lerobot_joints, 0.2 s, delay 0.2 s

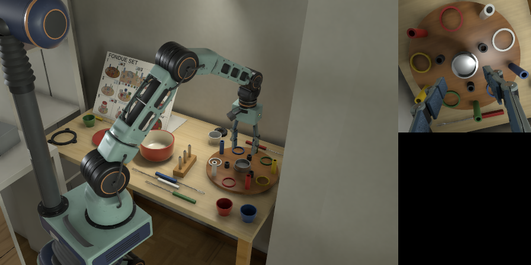R joints 10 37 7 84 -5 58 -14, 592 -58 123, 1 0 -100, -19 98 0, 69. Torso joints 276. Base. Camera -413 -771 997, 61 57 -56, 69 -72 1
{"j1.pos": 10.4, "j2.pos": 37.5, "j3.pos": 6.6, "j4.pos": 84.1, "j5.pos": -4.8, "j6.pos": 58.1, "j7.pos": -13.6, "grip.pos": 50, "t1.pos": 275.6, "forward.pos": 0.0, "left.pos": 0.0, "turn_left.pos": 0.0}

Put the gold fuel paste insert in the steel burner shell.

{"j1.pos": 10.3, "j2.pos": 37.5, "j3.pos": 6.6, "j4.pos": 84.0, "j5.pos": -4.9, "j6.pos": 58.1, "j7.pos": -13.5, "grip.pos": 50, "t1.pos": 275.6, "forward.pos": 1.0, "left.pos": 11.8, "turn_left.pos": 0.0}
